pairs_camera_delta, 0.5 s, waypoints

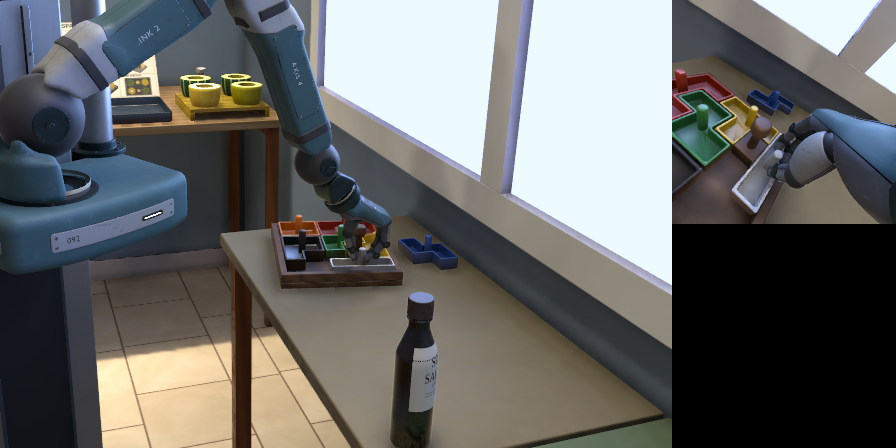R 51 55 1540, -11 84 53, 96 -6 28, 13, tips 16 30 124, 23 64 126, 6 52 124. Base. Camera 647, 4 -94 -35

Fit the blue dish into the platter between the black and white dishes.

position x=+1 y=-19 z=-8 rotation rx=-0.1 ry=+0.1 rz=+0.0 grip=+14 thumb thumb_x=+0 thumb_y=-5 thumb_z=+0 index index_x=+0 index_y=+3 index_z=+0 middle middle_x=+0 middle_y=+16 middle_z=+1 | base forward=+0 left=+0 turn_left=+0.0
